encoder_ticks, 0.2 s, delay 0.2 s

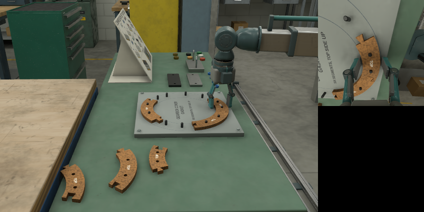R joints 12 90 73 69 0 -90 70, 638 -123 29, 0 0 -100, -99 -13 0, 52. Torso joints 616. Base. Camera 870 862 473, -2 -91 -42, -100 2 0
2183,3073,73,69,2048,1020,2849,52,616,0,0,2048

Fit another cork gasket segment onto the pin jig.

2182,3087,73,69,2048,1007,2850,61,616,0,0,2048
